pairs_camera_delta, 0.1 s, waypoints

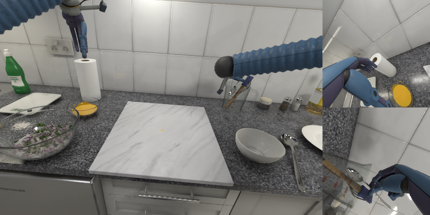R 406 -145 781, 86 27 44, -23 -56 79, 4, tips 15 33 144, 24 53 142, 7 52 142, -9 35 57. L -311 -223 618, -6 88 47, 41 45 -79, 116, tips 15 27 139, 23 -111 142, 6 -111 142, -10 -112 137. Camera 400, 6 -88 -48

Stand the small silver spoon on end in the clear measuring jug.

R: position x=-2 y=+20 z=+10 rotation rx=-0.2 ry=-0.1 rz=-0.1 grip=-4 thumb thumb_x=+1 thumb_y=+11 thumb_z=-1 index index_x=-1 index_y=-6 index_z=-3 middle middle_x=-1 middle_y=-6 middle_z=-2 ring ring_x=+0 ring_y=-1 ring_z=+1 | L: position x=+0 y=+0 z=+0 rotation rx=+0.0 ry=+0.0 rz=+0.0
